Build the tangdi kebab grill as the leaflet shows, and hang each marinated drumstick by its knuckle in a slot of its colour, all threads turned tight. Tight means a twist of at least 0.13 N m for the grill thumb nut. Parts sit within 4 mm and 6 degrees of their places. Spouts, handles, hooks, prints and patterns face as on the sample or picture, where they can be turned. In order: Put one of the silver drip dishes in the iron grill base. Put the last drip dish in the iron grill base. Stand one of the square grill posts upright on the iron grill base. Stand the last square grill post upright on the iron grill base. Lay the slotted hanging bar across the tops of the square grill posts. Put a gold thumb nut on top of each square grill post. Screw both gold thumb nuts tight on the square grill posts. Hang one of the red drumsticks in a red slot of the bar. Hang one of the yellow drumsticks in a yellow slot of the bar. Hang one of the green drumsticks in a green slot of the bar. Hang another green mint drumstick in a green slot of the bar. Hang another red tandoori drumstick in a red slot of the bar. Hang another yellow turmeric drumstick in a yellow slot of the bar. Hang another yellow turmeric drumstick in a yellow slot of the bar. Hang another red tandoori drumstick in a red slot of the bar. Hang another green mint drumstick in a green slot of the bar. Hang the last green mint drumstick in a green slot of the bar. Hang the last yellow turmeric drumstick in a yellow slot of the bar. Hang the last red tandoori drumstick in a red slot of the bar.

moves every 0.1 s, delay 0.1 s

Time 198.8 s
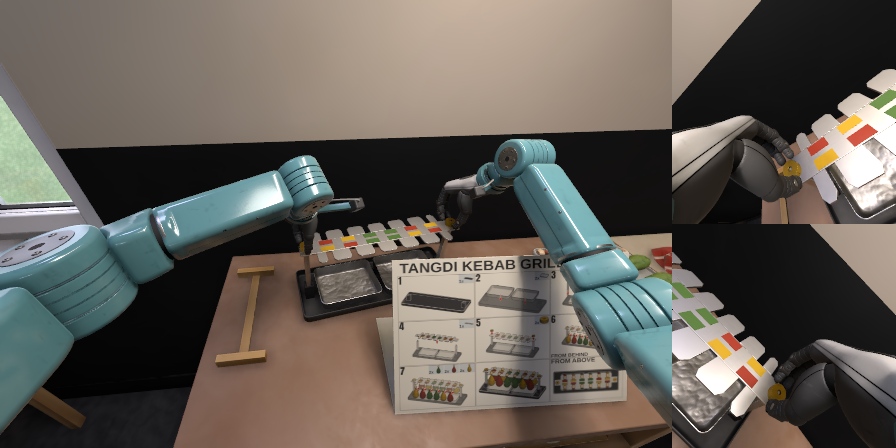C536 R570596385501600499452501587021t515529624i524564626m507566625e588570297 L482596362501600500552500415021t515472624i524436626m506435625e436552296 E494536

R499499500500470501500t500501500i500499500m500496500 L500500499500470501500t500502500i500503500m500504500
Rt500499500m500496500 L500500499500487500500i500500499m500504501
R499500500500497500500t500504499i499497499m500499500 Li500499500
Rt501514496i498492498m499496498 Lt501491498i499504499m500502499
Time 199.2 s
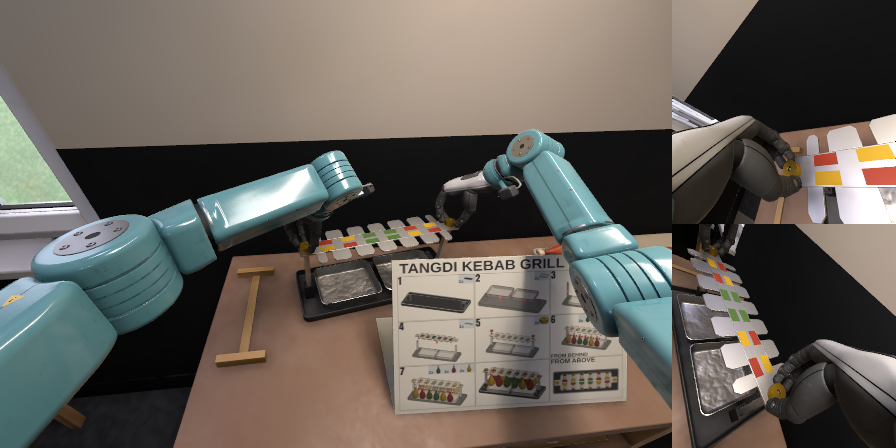C536 R570596385500600499430500571020t516528625i524563625m507563625e586563301 L482596361500600500573500432021t515474624i524437625m506439626e445550296 E494536

Rt501517495i498492498m499495498 Lt502482496i499509498m500505497
Rt501517495i499492498m500494497 Lt501487497i499507498m500503497
Rt501517494i499491497m500493497 Lt501487497i499508498m500505498
Rt500517495i499490497 Lt501485496i498509497m500506497
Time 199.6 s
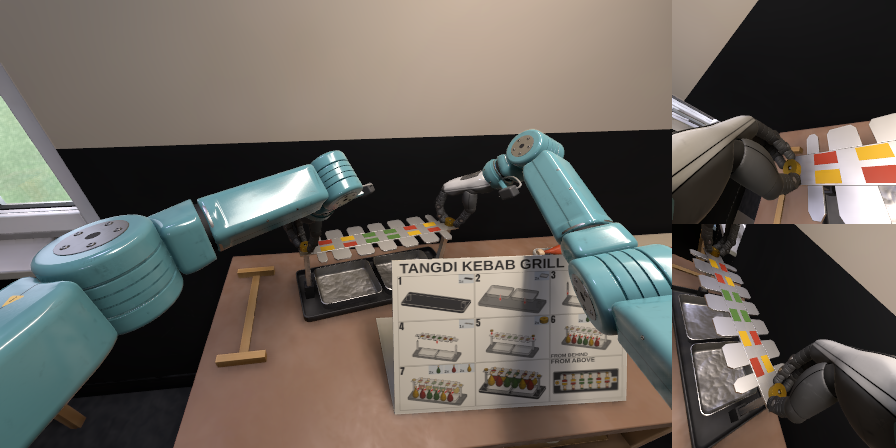C536 R570596385500600499430500571016t516531624i524562625m506563625e586563301 L482596361500600500573500432016t515470624i524438625m506439625e445550296 E494536

R501499500500509499500 L500499501500509500500t501484495i498510497m500507497e490494501
R501499500500528499500m500492497 L500500501500527500500t501483495i498511497m500508497
R500500500500543500500 L499500500500543500500t502482495
R499500499501552500500t503520493m500491496 L499500499500552500500t502481494i498512496m499509496e448500496
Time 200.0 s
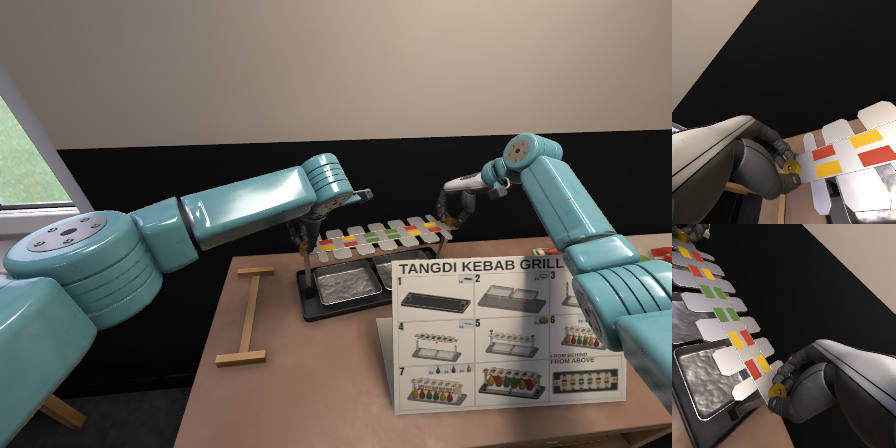C536 R571596385500600499458501591016t514531624i525561625m506563625e589570297 L482596362500600500547500412016t515470624i524439626m507439625e434549296 E494536

R499500500500555500500t504522492i497489496m499490496 L500500500500555500500t502478493i498513496m499510496
R499500500500557500500t504525491i497488496m499489495 L500500500500557500500t503476491i497514495m499511495
R499499500500556500500 L500500500500556499500t503475491
R500499500501552499500t504524491 L499500500500552499500
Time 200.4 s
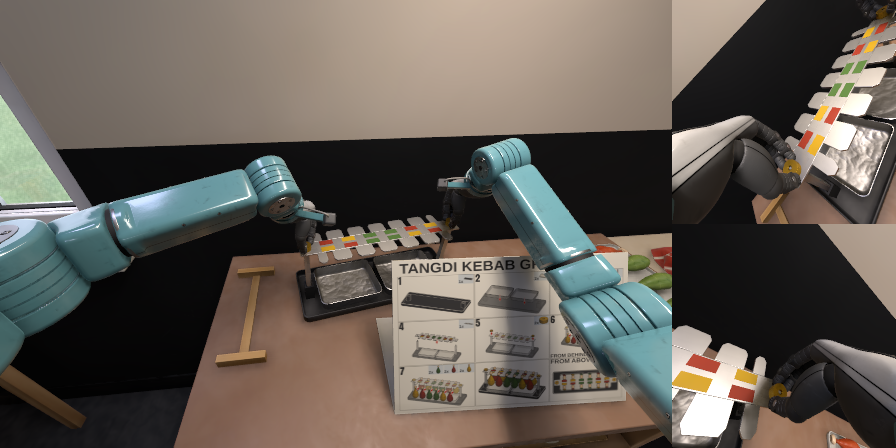C536 R570596385500600499535501594015t514532624i524561625m506563625e583575297 L482596362499600500469499405015t515469624i524439626m506440625e418550293 E494536

R500499501500548499500t504523491 L499500501500548499500t502477492m500510496
R500499500500545499500t502511497i499494498m500495498 L500500501500545500500t501488497i499507498m500505498
R500499500500542499500t499500500i500501500m500501500 L500500501500542500500t500501500i501500500m499500500
R500499500500540500500t500499500 L500500500500540500500i500499500m500499500
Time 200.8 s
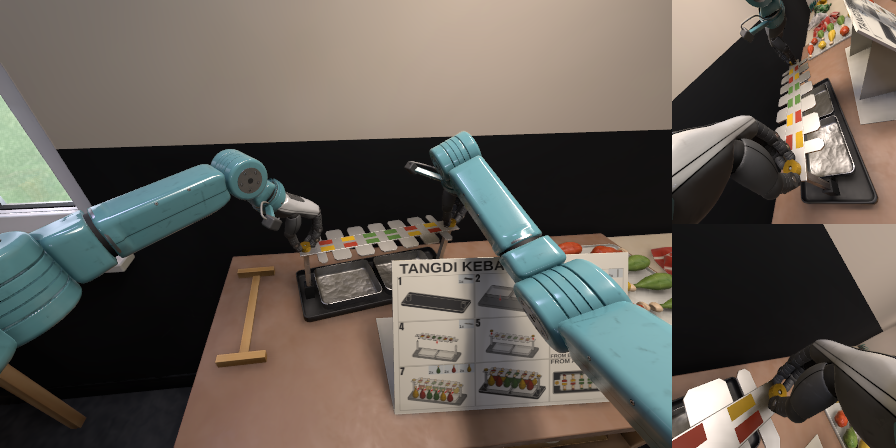C536 R570596385500600500588500547018t513530624i524562626m506564625e569568304 L482596362500600500414499449018t515471625i524438626m506439625e419553293 E494536

R500499499500530500500t500499500i500502500m500502500 L500500499500530499500t500501500i500498500m500498500
R500500499500516499500t501499500i500502500m500502500 L501500499500516499500t500502500i499498500m500498500
R500500500500494499500t501497500i500503500m500503500 L500500500500494501500t500503500i500497500m500497500e494497499
R500500500500473500500t501496500i500503500 L500500500500474501500t500504500i500495500m500495500
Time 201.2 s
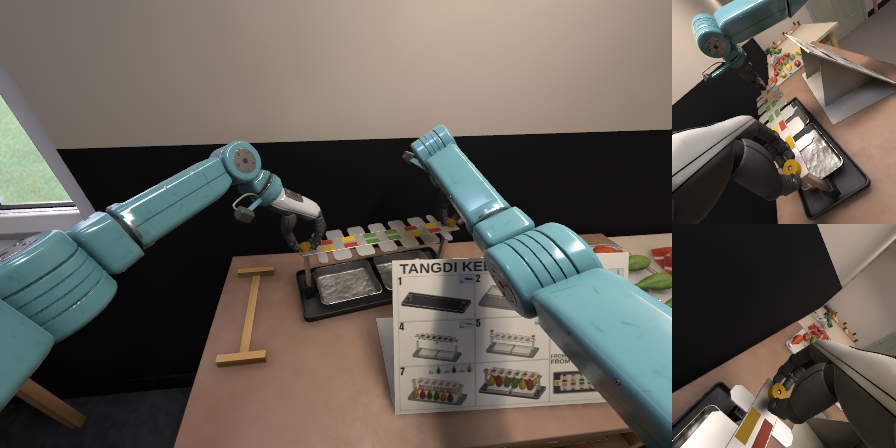C536 R570596385500600500595500532022t514529624i524564626m506566625e562562306 L482596362500600499407500463022t515473625i524436626m506437625e424553294 E494536

R501501499500462501500i500504500m500501500 L500500500500463500500t500502500
R501500499500458501500e539526484 L501500499500459500500i500498499
R501500500500457500500 L501500499500457500500t500499500e492502497
R500501500500454500500 L501499500501454500500
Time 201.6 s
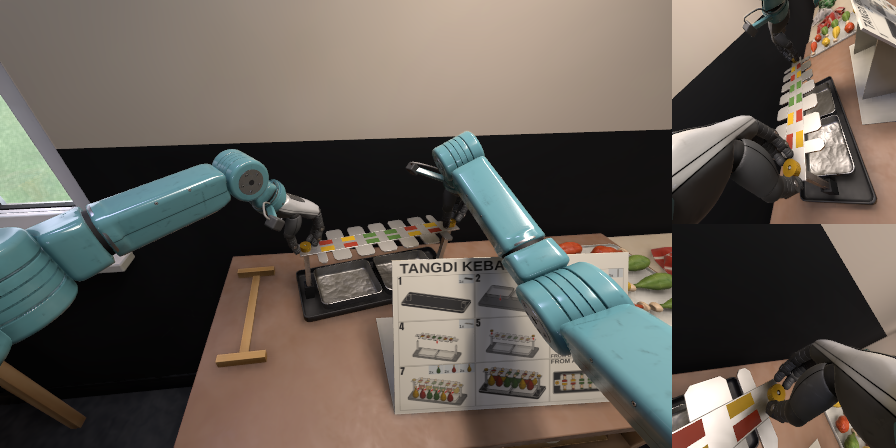C536 R570596385500600500562500579027t514525624i524568626m506568625e577573300 L482596361499600499441499419028t515475624i524432625m506432625e416552292 E494536

R500501501499450501500t501500500 L500500501500449500500
R500500501499446501500 L500499501500446500500
R501500500500444501500 L501500500501443500500
R501500500500444502500t500504500i500495500m501496500 L500500501501443500500t500495500i500503500m501504500
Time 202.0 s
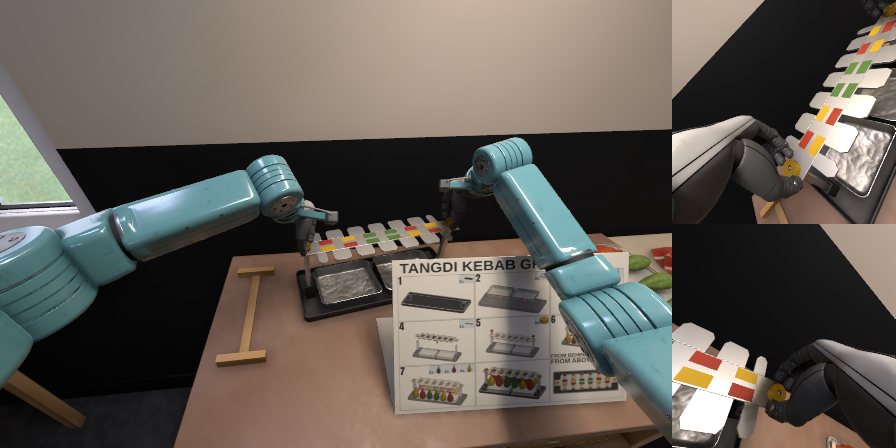C536 R570596384501600499491501600028t515525624i524568626m506568625e588574296 L482596361500600499513499401027t515474625i524432625m506432625e425552295 E494536

R500499501500448502500t500505500i500494500m501495500 L500500501500447500500t500494500i500504500m501505500
R500499501500452502500t500505500i499494500m500495500 L500501500500452500500e551491503
R499500500500466501500t500504500i499494500m500495500 L500500499500466501500t500500499i500504500m500505500
R499500500501484500500t500501500i499498500m500499500 L500499499500484501500t500498499i500499500m500501499
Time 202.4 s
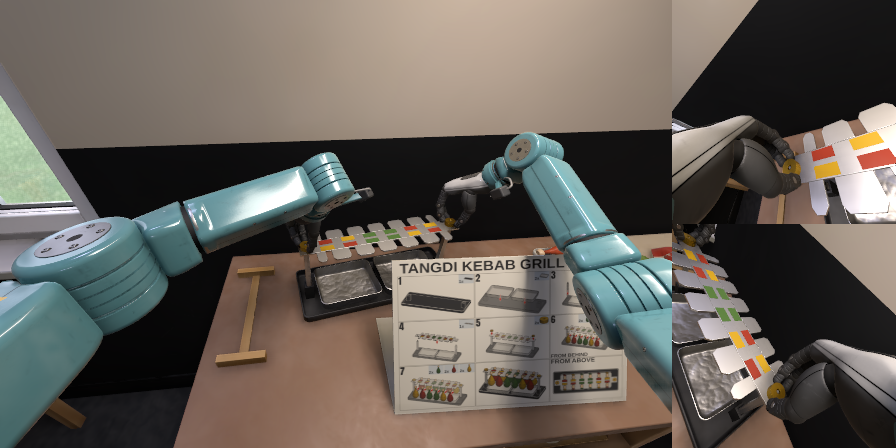C536 R570596385500600499432500574019t515529625i524563626m506563625e586564300 L482596362500600500571500430020t515471625i524436625m507436626e444549296 E494536

R499500500t501511497i499494498m500496498 Lt501487497i499504499m499505498
Rt502521493i499490496m499492496 Lt503477493i499508497m499508496
Rt502527490i498487495m499489495 L500500500t503473490i498512496m499512495
Rt502525490 Lt503476491
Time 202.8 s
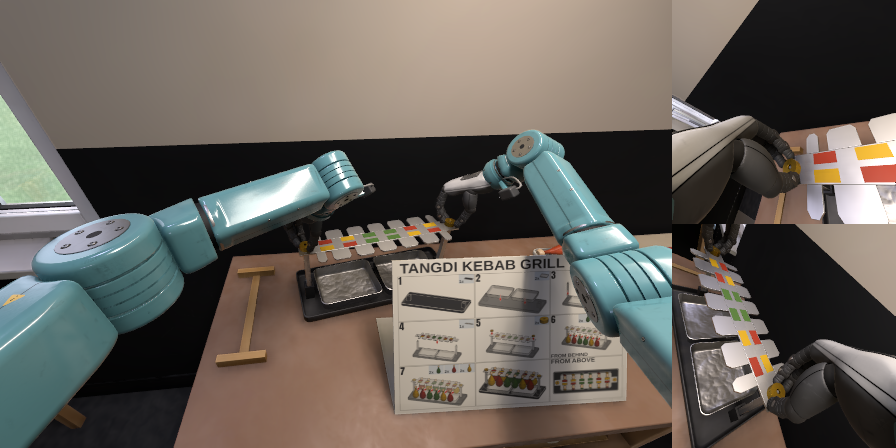C536 R570596385500600500430500571016t515531624i524562626m506561625e586563301 L482596361500600500573500432016t515467624i524436625m506437625e445549296 E494536

R500499500500506500500t503525491i497486495m500489495 L500500500500506500500i498512496m499513494e492497501
R500499500500524500500t503524491 L500500501500523500500
R501500500500541500500 L499500501500540500500
R500500499500550499500 L499500500500551500500t501476491m500512495
